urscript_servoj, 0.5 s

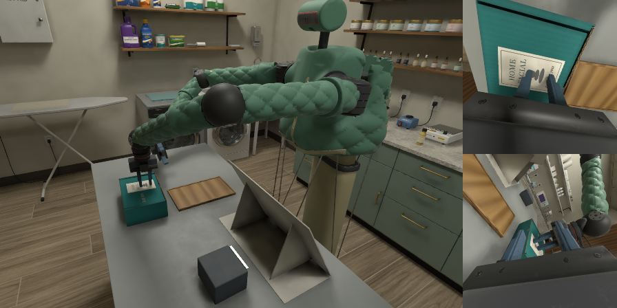R joints 82 45 -117 89 17 58 -29, 762 -120 143, -14 99 1, 18 2 98, 60. L joints 96 19 -120 84 98 -62 -20, 853 15 91, 1 0 -100, -99 -15 -1, 30. Torso joints 803. Base. Camera 782 1048 715, -26 -86 -44, -96 28 3
servoj([1.4300, 0.7928, -2.0335, 1.5517, 0.2973, 1.0209, -0.5103]) # right
rq_move(116) # right
servoj([1.6751, 0.3345, -2.0949, 1.4647, 1.7156, -1.0896, -0.3513]) # left
rq_move(186) # left
set_torso([0.803])
set_base([0.000, 0.000, 0.0000])

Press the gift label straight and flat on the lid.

servoj([1.4349, 0.7961, -2.0339, 1.5619, 0.2941, 1.0123, -0.5117]) # right
rq_move(23) # right
servoj([1.7436, 0.4132, -2.0824, 1.5574, 1.7368, -1.1283, -0.3556]) # left
rq_move(137) # left
set_torso([0.802])
set_base([0.000, 0.000, -0.0001])
